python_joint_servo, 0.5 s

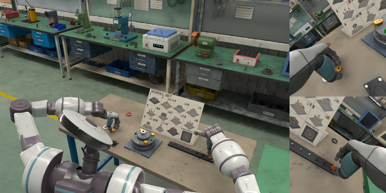R joints -17 92 58 116 68 -67 46, 665 -521 80, 0 0 -100, 97 -24 0, 28, tips 21 34 153, 33 82 154, 9 82 154. L joints 142 53 -111 115 66 -55 55, 757 171 30, 0 0 -100, -96 27 0, 31, tips 21 -32 153, 34 -83 155, 9 -84 154. Torso joints 305. Base. Camera -525 -457 1104, 83 25 -50, 29 -96 0
right.servo_j([-0.302, 1.602, 1.012, 2.031, 1.186, -1.175, 0.799])
right.gripper.move(0.028)
right.move_thumb(0.021, 0.034, 0.153)
right.move_index(0.033, 0.082, 0.154)
right.move_middle(0.009, 0.082, 0.154)
left.servo_j([2.476, 0.932, -1.936, 2.001, 1.151, -0.955, 0.969])
left.gripper.move(0.031)
left.move_thumb(0.021, -0.032, 0.153)
left.move_index(0.034, -0.083, 0.155)
left.move_middle(0.009, -0.084, 0.154)
torso.move(0.305)
base.move(0.000, 0.000, 0.000)

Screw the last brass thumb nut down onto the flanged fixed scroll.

right.move_index(0.034, 0.082, 0.154)
left.servo_j([2.464, 0.932, -1.938, 2.004, 1.128, -0.951, 0.979])
left.gripper.move(0.029)
left.move_thumb(0.021, -0.035, 0.153)
left.move_index(0.034, -0.081, 0.155)
left.move_middle(0.009, -0.082, 0.154)
